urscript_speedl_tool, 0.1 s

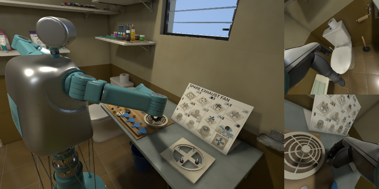R 109 551 808, 0 100 0, 96 0 -27, 9, tips 15 34 124, 23 59 125, 6 57 125. L -540 470 1222, 0 100 0, -28 0 -96, 96, tips 15 12 123, 21 -106 124, 4 -106 125. Base. Camera 627, 2 42 91, 100 -4 0

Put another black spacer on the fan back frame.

speedl(in_tool([-0.132, 0.240, 0.005, -0.01, 0.00, 0.41]), a=5) # right
rq_move(255) # right
set_thumb([0.000, 0.000, 0.000]) # right
set_index([0.000, 0.000, 0.000]) # right
set_middle([0.000, 0.000, 0.000]) # right
speedl(in_tool([0.000, 0.000, 0.000, 0.00, 0.00, 0.00]), a=5) # left
rq_move(0) # left
set_thumb([0.000, 0.000, 0.000]) # left
set_index([0.000, 0.000, 0.000]) # left
set_middle([0.000, 0.000, 0.000]) # left
set_base([0.000, 0.000, 0.00])
